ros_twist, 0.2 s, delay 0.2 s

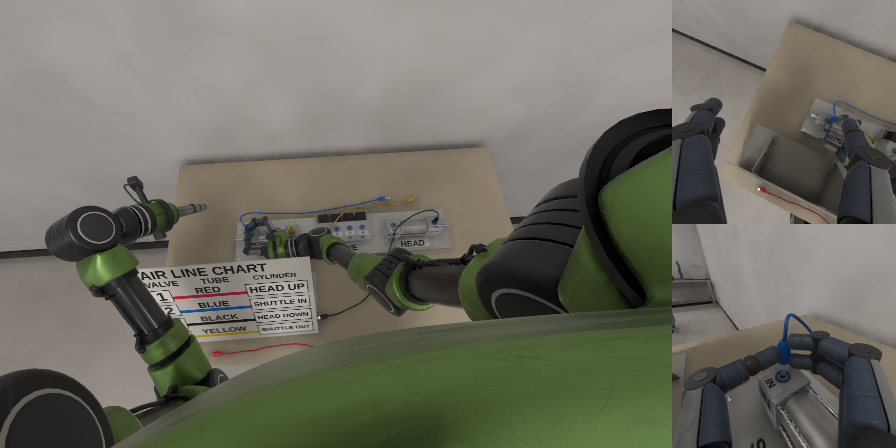R 516 121 949, 76 65 -6, 65 -75 10, 5, tips 0 -11 128, 12 11 131, -12 11 131. L 490 248 1174, 47 13 -87, 9 -99 -10, 126, tips 0 75 145, 12 -74 147, -12 -74 147. Base. Head -19 67. Camera 89 -18 1822, 37 -13 -92, -32 -95 0

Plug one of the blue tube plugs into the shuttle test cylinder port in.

right_twist: {linear: {x: 0.001, y: -0.001, z: -0.009}, angular: {x: 0.00, y: 0.00, z: 0.00}}
right_gripper: {position: 0.000}
right_thumb: {thumb_x: 0.000, thumb_y: 0.000, thumb_z: 0.000}
right_index: {index_x: 0.000, index_y: 0.000, index_z: 0.000}
right_middle: {middle_x: 0.000, middle_y: 0.000, middle_z: 0.000}
left_twist: {linear: {x: 0.000, y: 0.000, z: 0.000}, angular: {x: 0.00, y: 0.00, z: 0.00}}
left_gripper: {position: 0.126}
left_thumb: {thumb_x: 0.000, thumb_y: 0.000, thumb_z: 0.000}
left_index: {index_x: 0.000, index_y: 0.000, index_z: 0.000}
left_middle: {middle_x: 0.000, middle_y: 0.000, middle_z: 0.000}
cmd_vel: {linear: {x: 0.000, y: 0.000}, angular: {z: 0.00}}
head: {pan: 0.00, tilt: 0.00}
